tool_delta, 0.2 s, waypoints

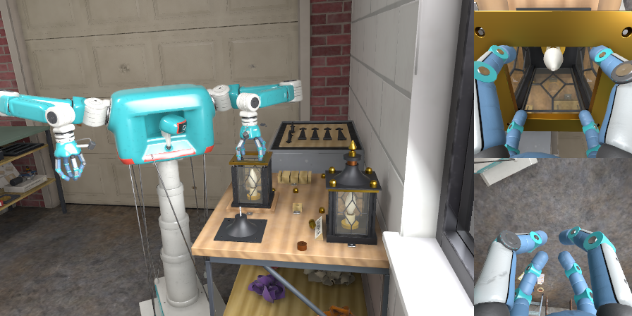R -599 419 1237, 0 100 0, -72 0 -69, 22, tips 0 -18 123, 18 0 124, 0 18 124, -17 0 123. L 32 440 1428, 1 100 1, -84 1 -54, 102, tips 0 57 124, 57 0 124, 0 -57 124, -57 0 124. Base. Camera 645, -2 30 95, 100 6 0

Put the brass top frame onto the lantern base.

R500500500500500500499t500499499i500500500m500500500r500500500 L499500502500500500525t500515496i517500495m500483496r483500496 B500500500
